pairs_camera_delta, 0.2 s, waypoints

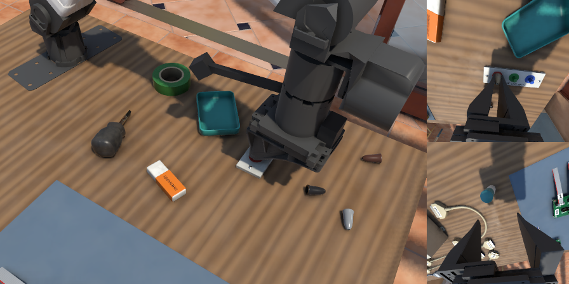R -379 273 180, -9 64 77, 68 -53 51, 75. L 61 11 559, -5 64 76, 58 -60 55, 12. Camera 448, 3 -66 -75

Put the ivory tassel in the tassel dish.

L: position x=+0 y=-8 z=-9 rotation rx=+0.2 ry=-0.1 rz=+0.4 grip=-4
